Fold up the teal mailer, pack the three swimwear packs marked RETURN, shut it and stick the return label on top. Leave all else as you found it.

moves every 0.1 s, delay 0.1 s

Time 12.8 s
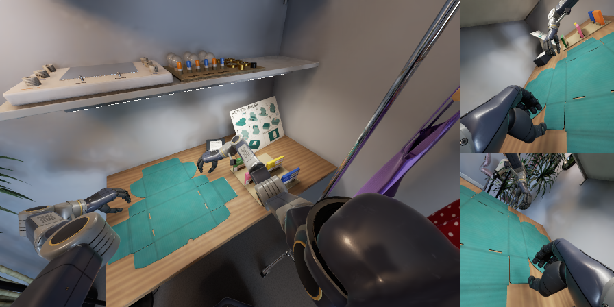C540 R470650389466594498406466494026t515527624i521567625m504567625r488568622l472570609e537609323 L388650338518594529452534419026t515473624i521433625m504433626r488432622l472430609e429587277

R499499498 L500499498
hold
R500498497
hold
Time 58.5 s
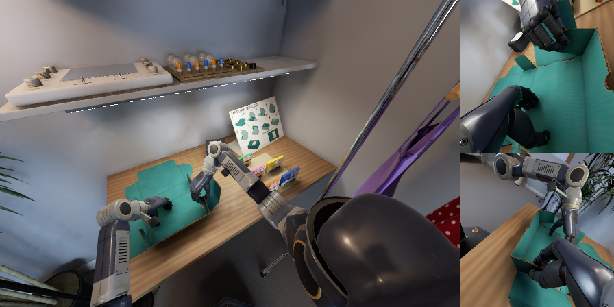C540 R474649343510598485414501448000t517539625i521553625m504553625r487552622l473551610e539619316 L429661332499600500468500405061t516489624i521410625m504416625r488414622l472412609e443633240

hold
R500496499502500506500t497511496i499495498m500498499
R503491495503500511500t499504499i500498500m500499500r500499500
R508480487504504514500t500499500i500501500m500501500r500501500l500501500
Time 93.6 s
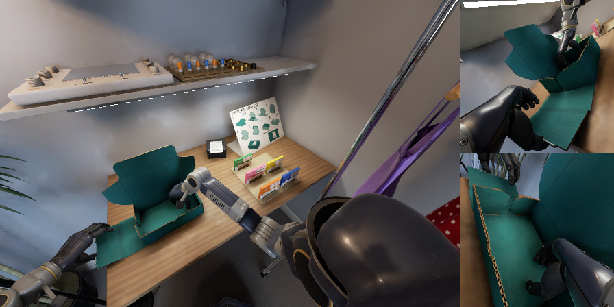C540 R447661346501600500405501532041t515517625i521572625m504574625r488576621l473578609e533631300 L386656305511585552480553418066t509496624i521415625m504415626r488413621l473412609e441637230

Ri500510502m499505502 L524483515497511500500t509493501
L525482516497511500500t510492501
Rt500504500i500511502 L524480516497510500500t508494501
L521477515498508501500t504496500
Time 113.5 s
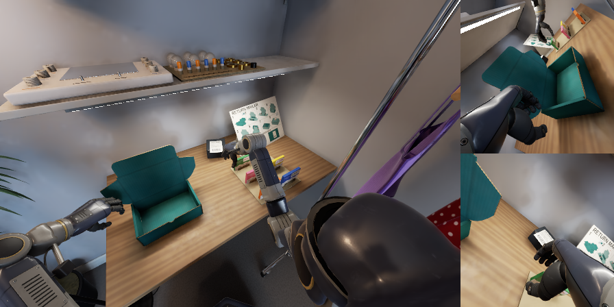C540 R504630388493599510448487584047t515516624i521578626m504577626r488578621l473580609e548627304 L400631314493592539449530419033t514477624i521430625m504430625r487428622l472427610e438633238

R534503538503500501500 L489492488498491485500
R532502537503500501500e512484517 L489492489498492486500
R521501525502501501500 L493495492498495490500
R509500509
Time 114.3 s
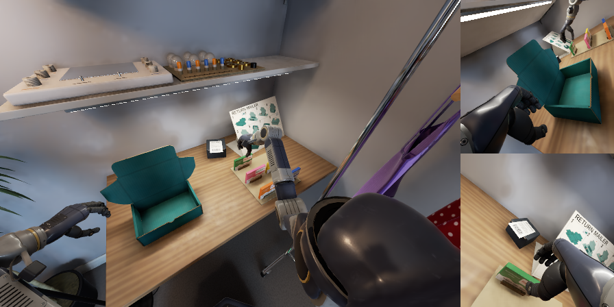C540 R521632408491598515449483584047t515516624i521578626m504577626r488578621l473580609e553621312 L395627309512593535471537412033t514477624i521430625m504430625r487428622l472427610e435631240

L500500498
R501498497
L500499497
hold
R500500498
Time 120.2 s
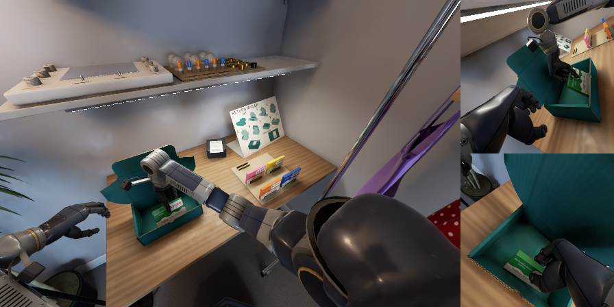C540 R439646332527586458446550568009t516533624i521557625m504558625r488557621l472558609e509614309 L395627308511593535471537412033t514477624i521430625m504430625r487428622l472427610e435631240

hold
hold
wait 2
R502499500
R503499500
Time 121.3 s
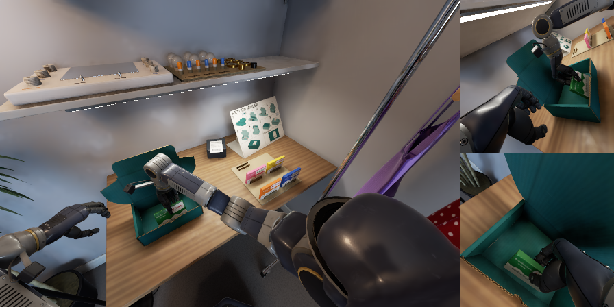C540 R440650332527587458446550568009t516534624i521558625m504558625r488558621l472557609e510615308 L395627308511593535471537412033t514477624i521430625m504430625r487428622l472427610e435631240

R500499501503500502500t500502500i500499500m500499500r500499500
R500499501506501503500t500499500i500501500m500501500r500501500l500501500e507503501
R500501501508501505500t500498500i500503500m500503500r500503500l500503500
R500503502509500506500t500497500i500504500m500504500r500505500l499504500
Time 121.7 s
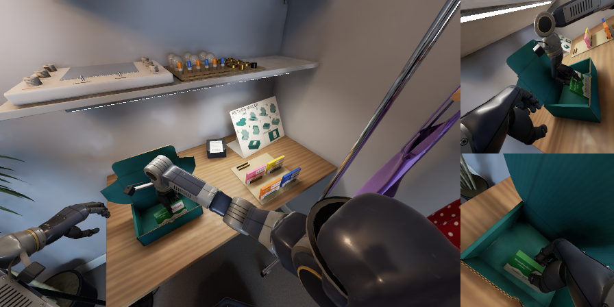C540 R439650333523590463445543571012t516531625i521559626m504558626r488558622l472558609e512616308 L395627308511593535471537412033t514477624i521430625m504430625r487428622l472427610e435631240

R500505502510500507500t500495500i500507500m500507500r500508500l500507500
R500507502510500506500t500485499i500514500m500514500r500515500l500517500
R499509503510500506500t499484499i500515500m500515500r500512500l500518500
R498510504510500506500t499490500r500511500l501513499
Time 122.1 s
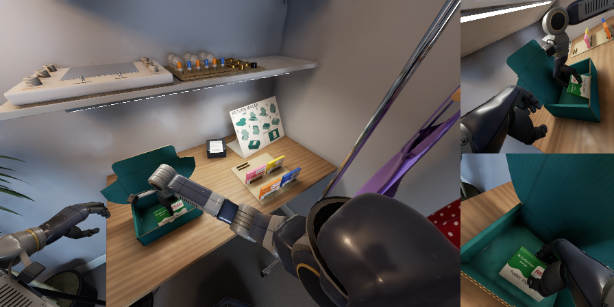C540 R438652334516596475442529576027t516525625i521567626m504567626r488567622l472568610e517622305 L395627308511593535471537412033t514477624i521430625m504430625r487428622l472427610e435631240

R498511503508500506500t500497500
R499511503508500505500t500501500
R500509503508500505500
R500500501508500505500
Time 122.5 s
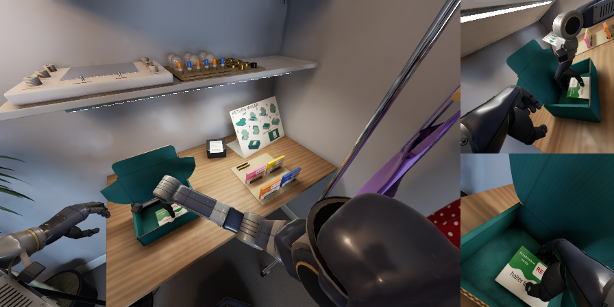C540 R437657337507599490440512579050t515513624i521579626m504578626r488578622l473580609e522626301 L395627308511593535471537412033t514477624i521430625m504430625r487428622l472427610e435631240

R501480498509500506500
R505461497509500506500
R512452495506500504500
R520454496503500502500
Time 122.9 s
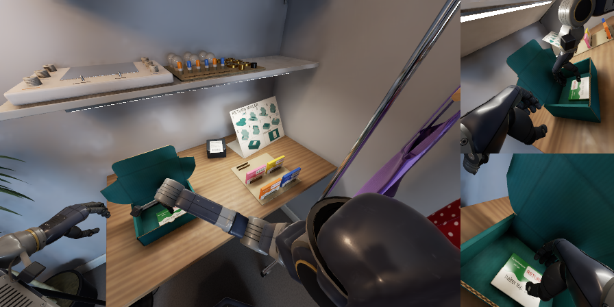C540 R438647337498600502439497579047t515516624i521578626m504578626r488578622l473581609e525629299 L395627308511593535471537412033t514477624i521430625m504430625r487428622l472427610e435631240

R531462503502501502500
R540473512501502501500
R546485519500502500500e522505499
R548493522500503500500e524506496
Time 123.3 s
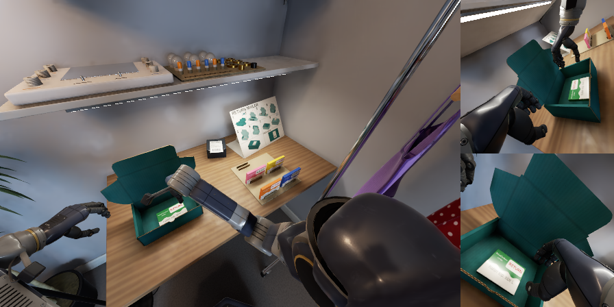C540 R452632340496600505441493581047t515516624i521578626m504578626r488578622l473581609e529629299 L395627308511593535471537412033t514477624i521430625m504430625r487428622l472427610e435631240

R548496523501503500500
R548496523501503500500
R548496523500503500500
R549497522501503500500
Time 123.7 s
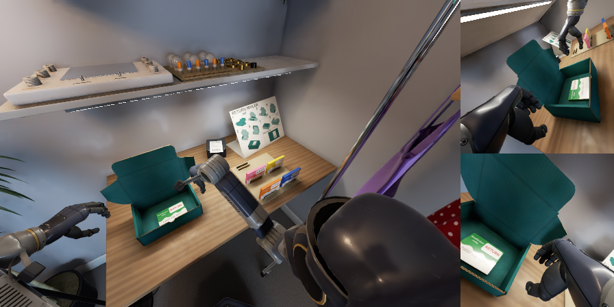C540 R473630350495600506445492583047t515516624i521578626m504578626r488578622l473581609e539632295 L395627308511593535471537412033t514477624i521430625m504430625r487428622l472427610e435631240

R550497519501503500500
R551498515501502501500
R552499511502501501500
R553500508502501501500
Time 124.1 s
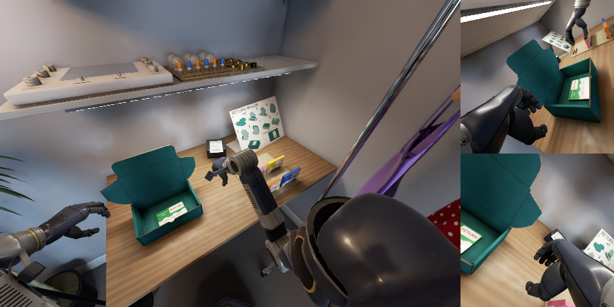C540 R495630358494600508448490585047t515516624i521578626m504578626r488578622l473581609e545635290 L395627308511593535471537412033t514477624i521430625m504430625r487428622l472427610e435631240

R553501504502501501500
R553502502
R553503501501501500500
R554503500502501501500
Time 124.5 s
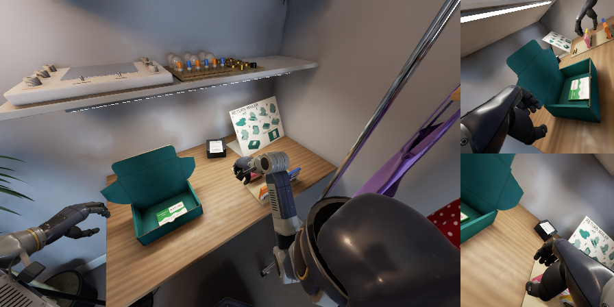C540 R518630361493599511449487585047t515516624i521578626m504578626r488578622l473581609e548637282 L395627308511593535471537412033t514477624i521430625m504430625r487428622l472427610e435631240

R554502500502501501500
R553502500502500501500
R553502500502500501500e512498500
R545502500
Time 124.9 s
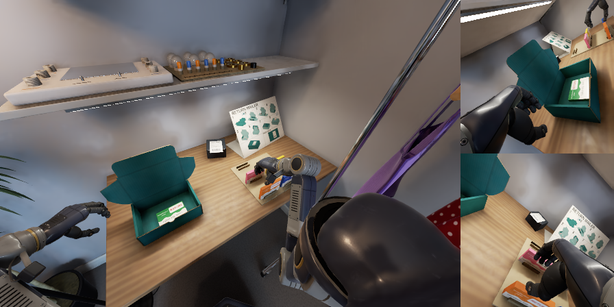C540 R541631361491599514450483585047t515516624i521578626m504578626r488578622l473581609e551638279 L395627308511593535471537412033t514477624i521430625m504430625r487428622l472427610e435631240

R524501500
R506500500
hold
hold
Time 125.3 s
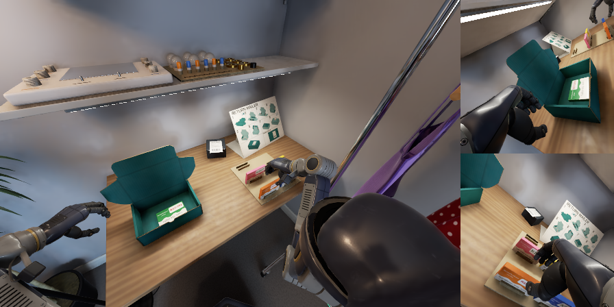C540 R550632362491599514450483585047t515516624i521578626m504578626r488578622l473581609e554637279 L395627308511593535471537412033t514477624i521430625m504430625r487428622l472427610e435631240

hold
hold
R500499498
R499499498
hold
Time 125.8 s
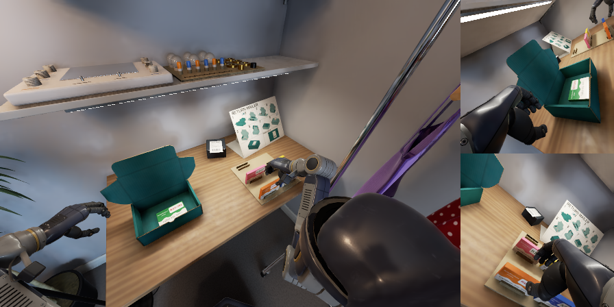C540 R550632361491599514450483585047t515516624i521578626m504578626r488578622l473581609e554637279 L395627308511593535471537412033t514477624i521430625m504430625r487428622l472427610e435631240

hold
hold
R500515499t500505500i500494500m500494500r500495500l500493500
R500530498
R501533498t500505500i500494500m500494500r500495500l500494500
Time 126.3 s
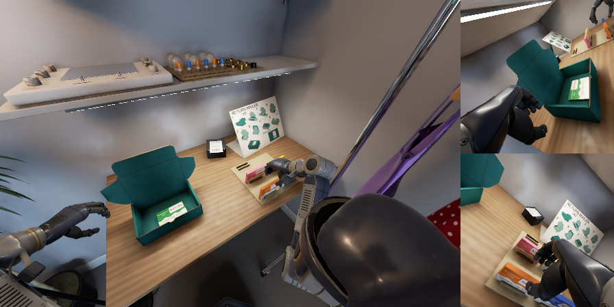C540 R550635361491599514450483585045t515517624i521576626m504576626r488577622l473579609e553638278 L395627308511593535471537412033t514477624i521430625m504430625r487428622l472427610e435631240

R501528499t500504500i500494500m500494500r500495500l500494500
R500517499t500504500i500494500m500494500r500495500l500494500
R500505499501500500500t500504500i500494500m500494500r500495500
Rt500504500i500494500m500494500r500495500l500495500
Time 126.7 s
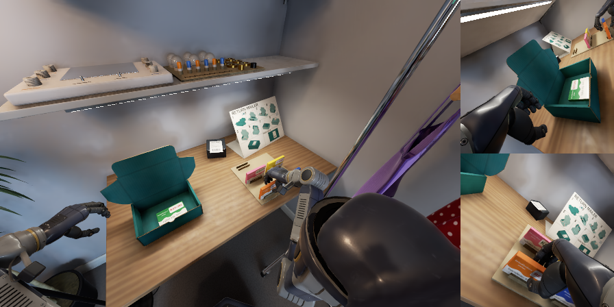C540 R550646361491599514450483585030t515523624i521568626m504568626r488570622l473570609e548639271 L395627308511593535471537412033t514477624i521430625m504430625r487428622l472427610e435631240

Rt500504500i500494500m500494500r500495500l500495500
Rt500504500i500494500m500494500r500495500
Rt500504500i500493500m500494500r500495500l500496500
Rt500505500i500493499m500494499r500495500l500496500
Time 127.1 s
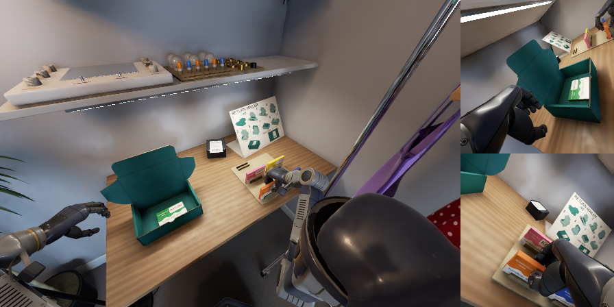C540 R550647361491598515450483585018t515527624i521561626m504560626r488564622l473564609e548639271 L395627308511593535471537412033t514477624i521430625m504430625r487428622l472427610e435631240

Rt500505500i500493499m500494499r500495500l500496500
Rt500505500i499498499m500499499r500495500l500496500
Rt500506499i499496499m500498499r500491500l500492500
Rt501512496i499493497m500496498
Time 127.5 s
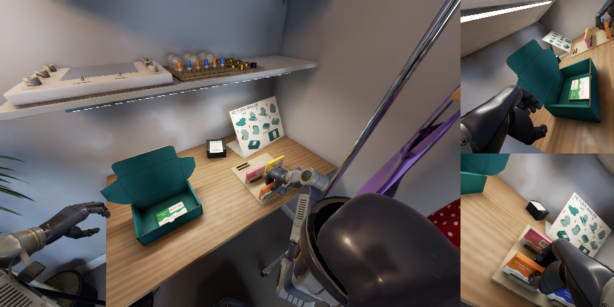C540 R550646361491598515450483585011t515530625i522556626m504556626r488558622l473559609e548639271 L395627308511593535471537412033t514477624i521430625m504430625r487428622l472427610e435631240

Rt502518493i499490496m500494497r500497499l500499500
Rr501495498l501498499
Rt502520494i500491497m501495498
Rr501496498l501499500
hold
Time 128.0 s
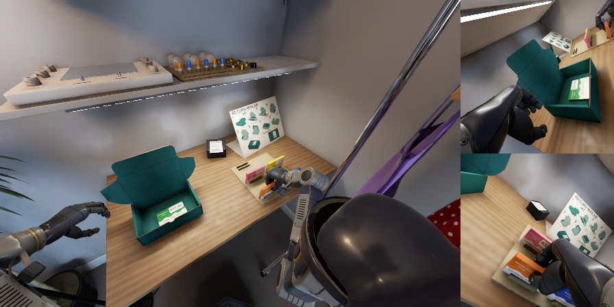C540 R550647361491598515449483584009t515531624i521554625m504555625r488555623l472557609e548639271 L395627308511593535471537412033t514477624i521430625m504430625r487428622l472427610e435631240

R501494499t501519494
R500484499
R500475499
R500474499
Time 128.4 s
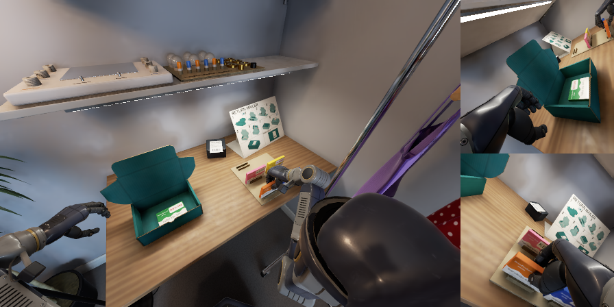C540 R550644361491599515450483585009t515531625i522554626m504555625r488555622l473557610e549639273 L395627308511593535471537412033t514477624i521430625m504430625r487428622l472427610e435631240

R499468499
R498457499
R488457499499500499500
R471468499497498498500
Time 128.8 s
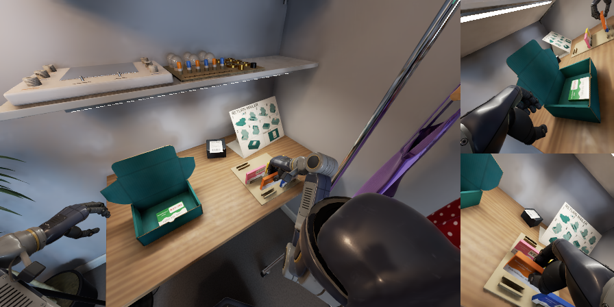C540 R549627361491598515450483585009t516531625i522555626m504555625r488554622l473556609e554637281 L395627308511593535471537412033t514477624i521430625m504430625r487428622l472427610e435631240

R457481500496497498500m500496499r500498499l499499500
R450491500495497497500
R448497499495497497500e495494517
R448498499495497497500e494493518
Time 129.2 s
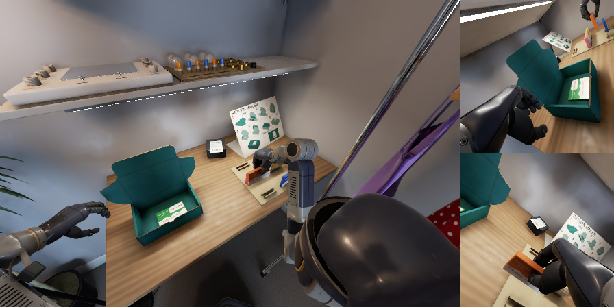C540 R533620361494599509447489584009t516531625i522555626m504555626r488554622l472555609e555633291 L395627308511593535471537412033t514477624i521430625m504430625r487428622l472427610e435631240

R449498499496497497500l500498500e491492521
R448498499496497497500
R448499499495497498500
R448499498495497498500
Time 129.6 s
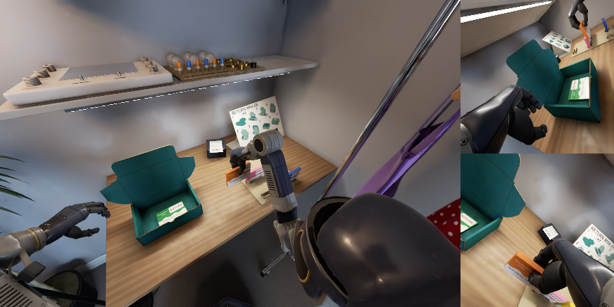C540 R508619361500600500442499582009t516531625i522555626m504555626r488554622l472554610e551629300 L395627308511593535471537412033t514477624i521430625m504430625r487428622l472427610e435631240

R449499494495498497500
R450499490495498497500
R451500486495498497500l501498499
R452502482495499496500
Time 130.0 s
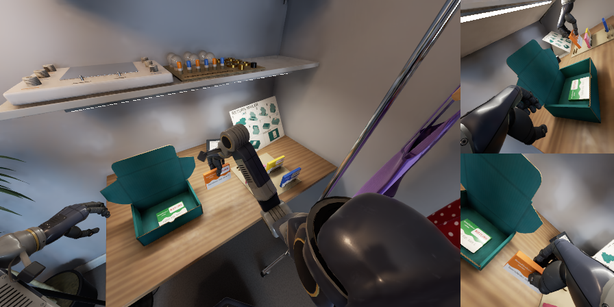C540 R485619358505600492439509579009t516531625i522555626m504554626r488554622l472554610e542623310 L395627308511593535471537412033t514477624i521430625m504430625r487428622l472427610e435631240

R453503478494500496500
R454502477494500497500
R455502476494500497500t499519493l500501500
R455503475494500496500e470485505
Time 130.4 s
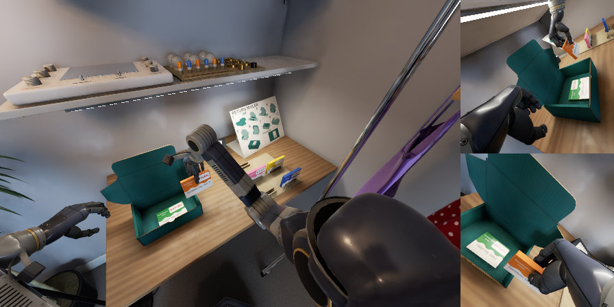C540 R465621349511598483440520578009t516531625i522555626m504554626r488554621l473553609e529618314 L395627308511593535471537412033t514477624i521430625m504430625r487428622l472427610e435631240

R455504475494500496500
R456505476494500497500
R460513479493500496500
R468525484491500494500
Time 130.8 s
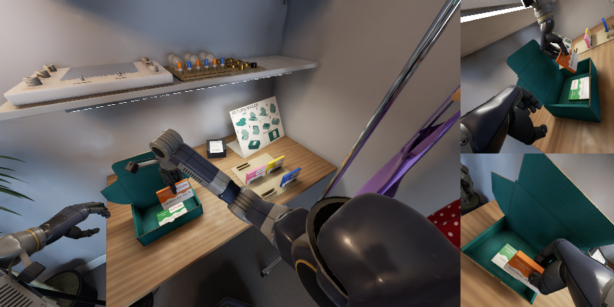C540 R445624338517595474442531575009t516531624i522555626m504554626r488554621l473554609e515612315 L395627308511593535471537412033t514477624i521430625m504430625r487428622l472427610e435631240

R479536491490500494500
R491543497489500494500t498518494i498490496
R499540501492500496500
R501530501496500499500
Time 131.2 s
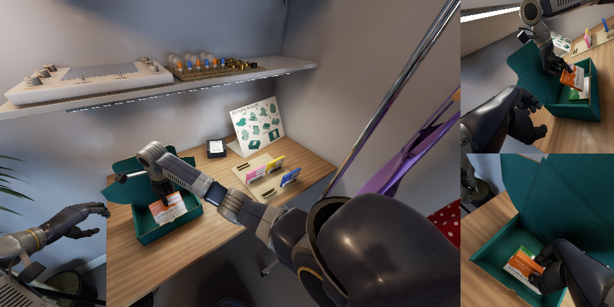C540 R438640334526587459446548569009t516531624i521555626m504554626r488554621l472554609e507610312 L395627308511593535471537412033t514477624i521430625m504430625r487428622l472427610e435631240

R501517500499500500500
R501506499
hold
hold
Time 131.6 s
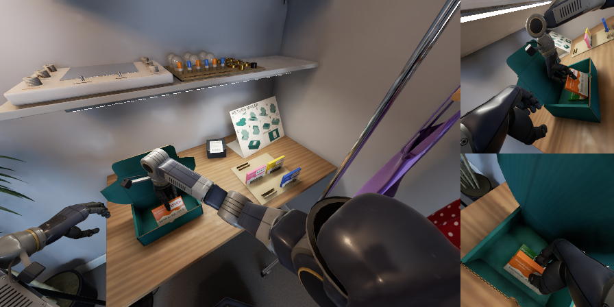C540 R438646334527586457446550568009t516531624i520555626m504554626r488554621l472554609e508612311 L395627308511593535471537412033t514477624i521430625m504430625r487428622l472427610e435631240

hold
hold
hold
R502499500
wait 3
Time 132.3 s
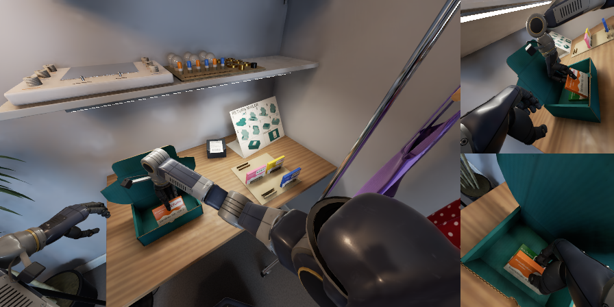C540 R438646335527587458446550568009t516531624i520555626m504554626r488554621l472554609e508612311 L395627308511593535471537412033t514477624i521430625m504430625r487428622l472427610e435631240

R501499501503500502500t499509497i500495498m500498499r500499500
R501499502505500503500t500499500i500499500m500499500r500499500
R500500502507500505500t500499500i500501500m500501500r500502500l500502500
R500502502509500506500t500498500i500503500m500503500r500503500l500503500
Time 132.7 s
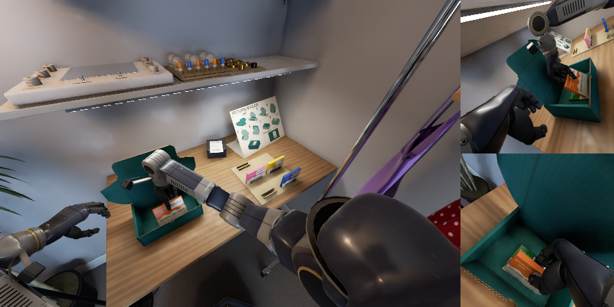C540 R438646335525589461445546570010t516530624i520556626m504555626r488554622l472554609e509613310 L395627308511593535471537412033t514477624i521430625m504430625r487428622l472427610e435631240

R500505502510500506500t500498500i500504500m500505500r500505500l500505500
R500507502510500506500t500493500i500511500m500511500r500508499l500513500
R499508503510501506500t500485500i500514500m500516500r500518500l500520500e513511495
R499510503510501506500t499484499i500515499m500512499r500515500l500518500
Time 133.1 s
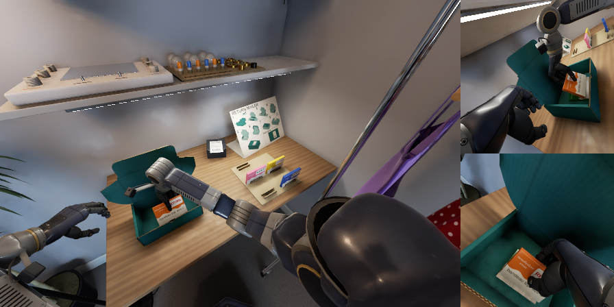C540 R437649337515596476441529576024t516524624i520564626m504563626r488561621l472565609e514619308 L395627308511593535471537412033t514477624i521430625m504430625r487428622l472427610e435631240

R499511503509500506500t499493500i500511500m500512500r500511500l500513499
R499511503508500505500t499500500m500507500r500506500l500505500
R499510503508500505500t500503500i501503500r500504500
R499505502508500505500
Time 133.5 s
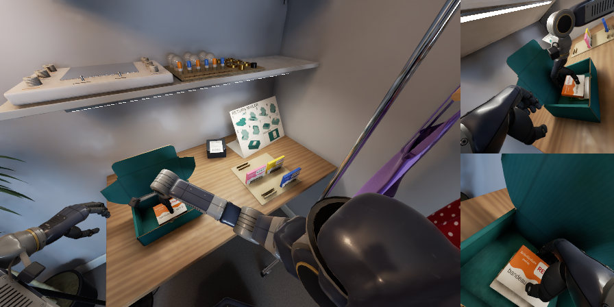C540 R435653339508599487440515579048t515514624i520577626m504577626r488576621l472581609e519623304 L395627308511593535471537412033t514477624i521430625m504430625r487428622l472427610e435631240

R502488499508500506500t501505500
R504469497509500507500
R513456492508500505500t501505500i500498500m500498499
R524456489505500503500t500500501i500499500m500499500
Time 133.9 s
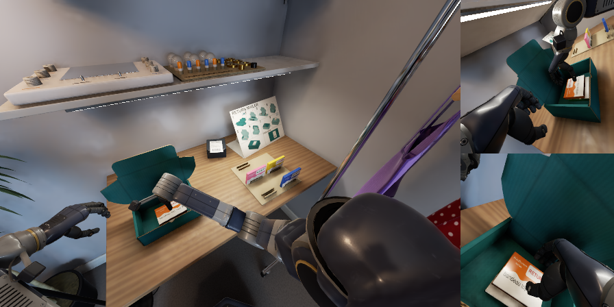C540 R436645339498600501439498579047t515516624i521578625m504578626r488578621l472581609e523626302 L395627308512593535471537412033t514477624i521430625m504430625r487428622l472427610e435631240

R536466498502501501500t500499500
R544477511501502501500m500501500e521505500
R547488522500502500500e525506498
R547495528500502500500e523506496
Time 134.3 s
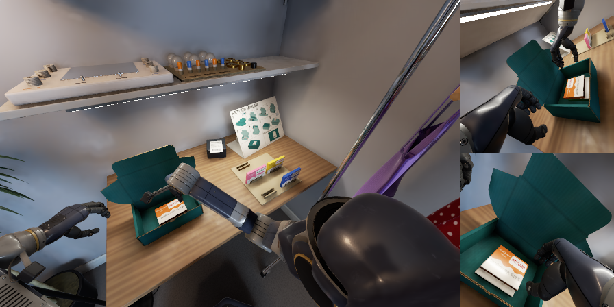C540 R452632341496600505441493580046t515516624i521577625m504578625r488578621l472581609e529628301 L395627308511593535471537412033t514477624i521430625m504430625r487428622l472427610e435631240

R546496529501503500500e521505495
R546496529501503500500
R546496529500503500500
R546496529501503500500
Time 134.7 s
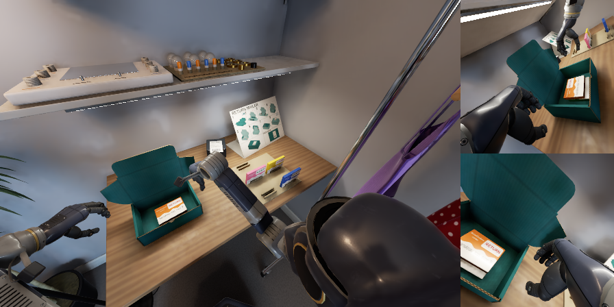C540 R469631353496600506444492582047t515516624i521577625m504578625r488578621l472581609e539631298 L395627308511593535471537412033t514477624i521430625m504430625r487428622l472427610e435631240

R546497528501502500500
R547498527501502501500
R548499525
R548500524502501501500
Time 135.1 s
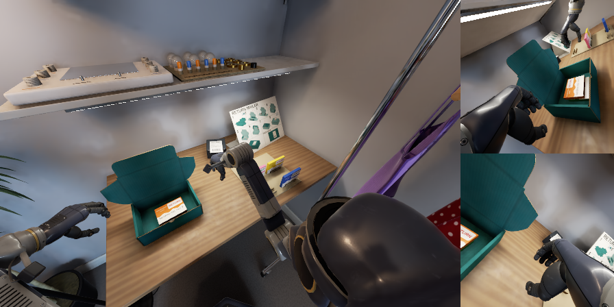C540 R492629367495600507447491584047t515516624i521577625m504578625r488578621l472581609e545632297 L395627308511593535471537412033t514477624i521430625m504430625r487428622l472427610e435631240

R548500524
R549501523e516497502
R549501522502500500500e517496503
R549501522502500501500
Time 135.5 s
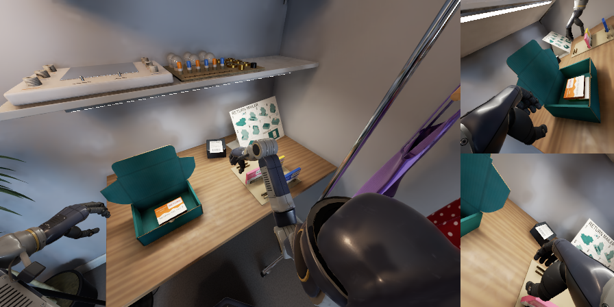C540 R513630377494599509448489584047t515516624i521577625m504578625r488578621l472581609e551631296 L395627308511593535471537412033t514477624i521430625m504430625r487428622l472427610e435631240

R549501523
R549501522501501501500
R548501522502501501500
R548501522
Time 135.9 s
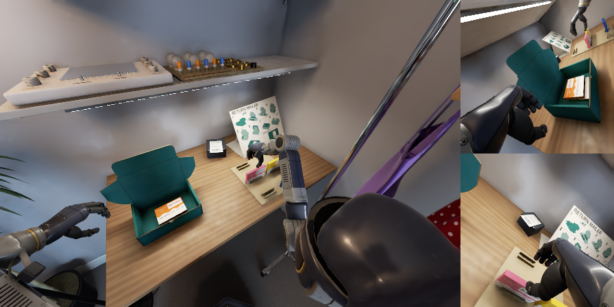C540 R534631388492599511448486584047t515516624i521577625m504578625r488578621l472581609e558629299 L395627308511593535471537412033t514477624i521430625m504430625r487428622l472427610e435631240

R549501522502500500500
R549501522502500501500
R549501522502500501500
R545500521
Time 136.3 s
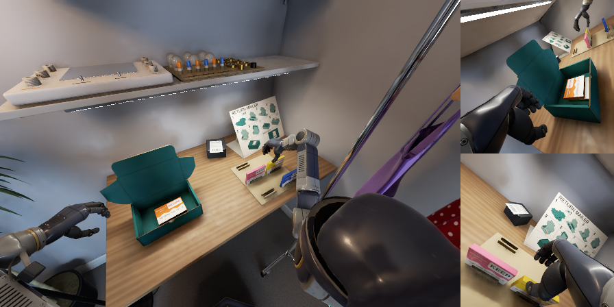C540 R553632397491599513448484584047t515516624i521577625m504578625r488578621l472581609e564623304 L395627308511593535471537412033t514477624i521430625m504430625r487428622l472427610e435631240

R527500512501501500500
R509499503
hold
hold
